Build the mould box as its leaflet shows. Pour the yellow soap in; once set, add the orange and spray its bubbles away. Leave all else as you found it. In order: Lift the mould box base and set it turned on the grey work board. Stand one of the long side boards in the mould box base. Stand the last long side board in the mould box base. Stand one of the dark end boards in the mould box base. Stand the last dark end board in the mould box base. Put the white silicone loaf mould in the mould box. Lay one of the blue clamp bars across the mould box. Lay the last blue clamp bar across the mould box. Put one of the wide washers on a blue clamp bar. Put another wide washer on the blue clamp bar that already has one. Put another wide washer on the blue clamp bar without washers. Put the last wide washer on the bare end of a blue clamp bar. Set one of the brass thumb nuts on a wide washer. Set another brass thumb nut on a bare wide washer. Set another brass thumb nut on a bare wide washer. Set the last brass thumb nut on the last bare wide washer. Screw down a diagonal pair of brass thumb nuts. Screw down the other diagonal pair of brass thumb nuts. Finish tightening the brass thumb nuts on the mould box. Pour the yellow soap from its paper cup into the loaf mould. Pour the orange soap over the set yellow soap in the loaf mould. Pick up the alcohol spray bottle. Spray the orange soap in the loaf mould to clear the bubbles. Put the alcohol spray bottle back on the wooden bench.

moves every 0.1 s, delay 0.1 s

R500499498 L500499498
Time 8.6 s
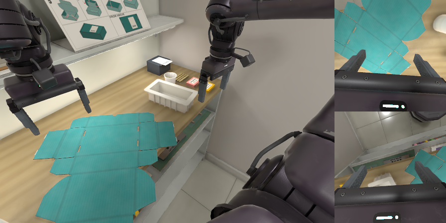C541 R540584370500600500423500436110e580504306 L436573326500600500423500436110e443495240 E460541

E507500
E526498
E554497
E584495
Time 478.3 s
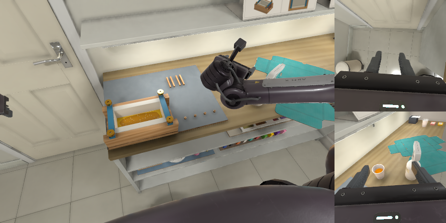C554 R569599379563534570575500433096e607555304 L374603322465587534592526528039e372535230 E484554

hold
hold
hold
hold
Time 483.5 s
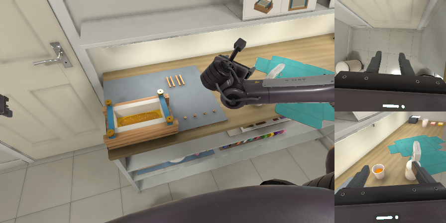C554 R569599379563534570575500433096e607555304 L374603322465587534592526528039e372535230 E484554

hold
hold
hold
hold
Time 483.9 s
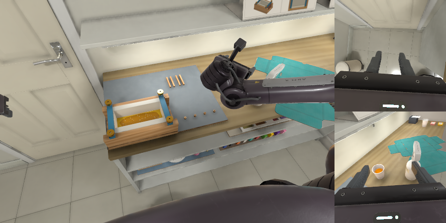C554 R569599379563534570575500433096e607555304 L374603322465587534592526528039e372535230 E484554

hold
hold
hold
hold
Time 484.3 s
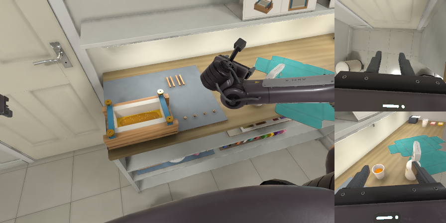C554 R569599379563534570575500433096e607555304 L374603322465587534592526528039e372535230 E484554

hold
hold
hold
hold
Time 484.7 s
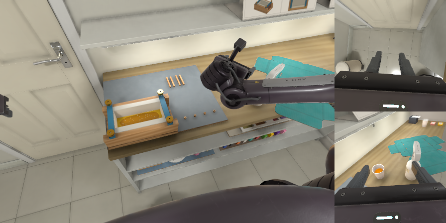C554 R569599379563534570575500433096e607555304 L374603322465587534592526528039e372535230 E484554

hold
hold
hold
hold
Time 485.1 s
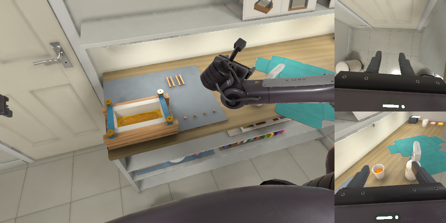C554 R569599379563534570575500433096e607555304 L374603322465587534592526528039e372535230 E484554

hold
hold
hold
hold
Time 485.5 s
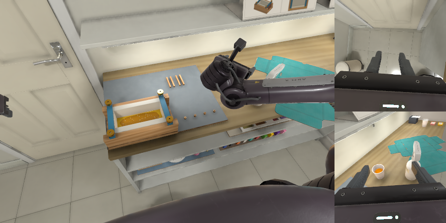C554 R569599379563534570575500433096e607555304 L374603322465587534592526528039e372535230 E484554

hold
hold
hold
hold
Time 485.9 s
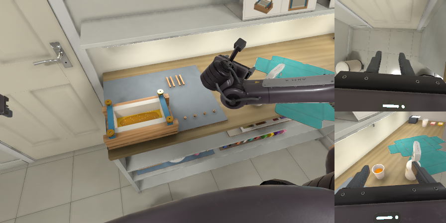C554 R569599379563534570575500433096e607555304 L374603322465587534592526528039e372535230 E484554

hold
hold
hold
hold
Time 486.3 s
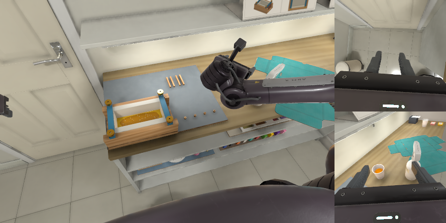C554 R569599379563534570575500433096e607555304 L374603322465587534592526528039e372535230 E484554

hold
hold
hold
hold
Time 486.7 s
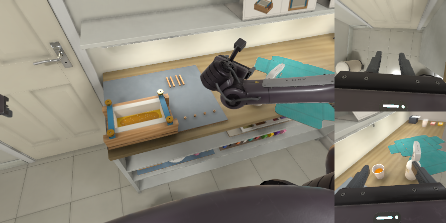C554 R569599379563534570575500433096e607555304 L374603322465587534592526528039e372535230 E484554

hold
hold
hold
hold
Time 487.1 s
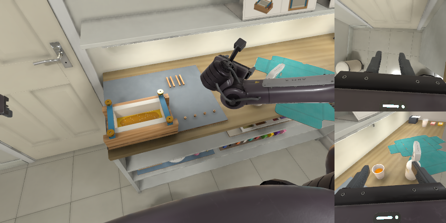C554 R569599379563534570575500433096e607555304 L374603322465587534592526528039e372535230 E484554

hold
hold
hold
hold
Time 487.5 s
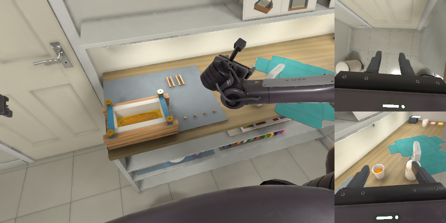C554 R569599379563534570575500433096e607555304 L374603322465587534592526528039e372535230 E484554

hold
hold
hold
hold
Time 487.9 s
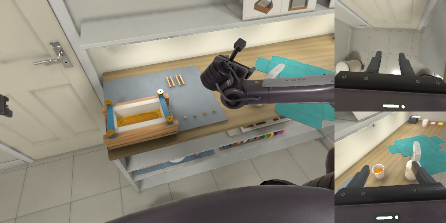C554 R569599379563534570575500433096e607555304 L374603322465587534592526528039e372535230 E484554

hold
hold
hold
hold
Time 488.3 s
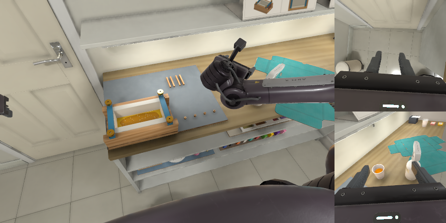C554 R569599379563534570575500433096e607555304 L374603322465587534592526528039e372535230 E484554

hold
hold
hold
hold
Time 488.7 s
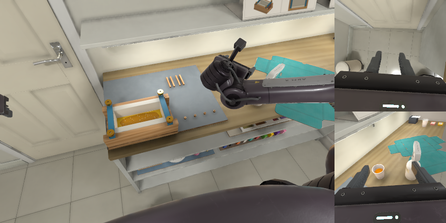C554 R569599379563534570575500433096e607555304 L374603322465587534592526528039e372535230 E484554

hold
hold
hold
hold
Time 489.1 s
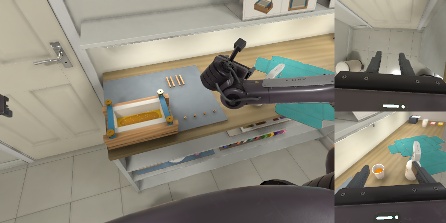C554 R569599379563534570575500433096e607555304 L374603322465587534592526528039e372535230 E484554

hold
hold
hold
hold
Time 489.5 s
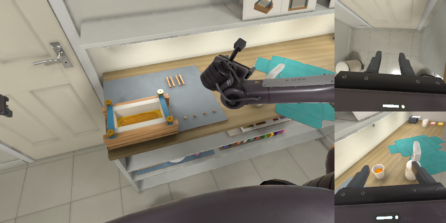C554 R569599379563534570575500433096e607555304 L374603322465587534592526528039e372535230 E484554

hold
hold
hold
hold
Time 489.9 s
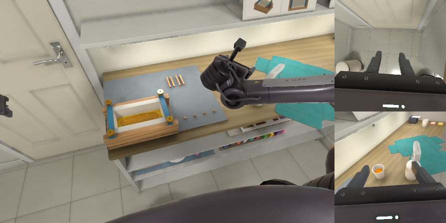C554 R569599379563534570575500433096e607555304 L374603322465587534592526528039e372535230 E484554

hold
hold
hold
hold
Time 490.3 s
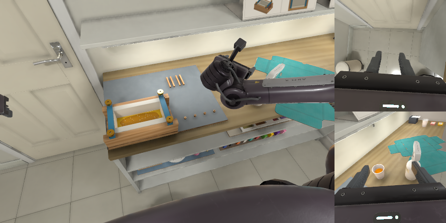C554 R569599379563534570575500433096e607555304 L374603322465587534592526528039e372535230 E484554

hold
hold
hold
hold
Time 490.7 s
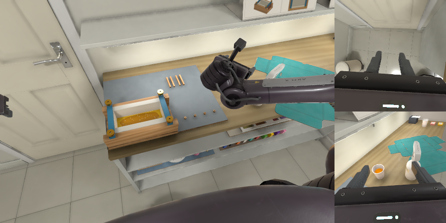C554 R569599379563534570575500433096e607555304 L374603322465587534592526528039e372535230 E484554

hold
hold
hold
hold
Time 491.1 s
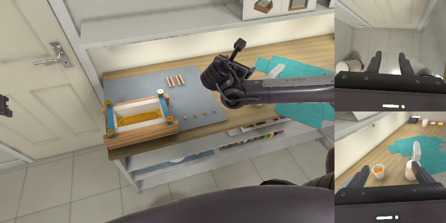C554 R569599379563534570575500433096e607555304 L374603322465587534592526528039e372535230 E484554

hold
hold
hold
hold
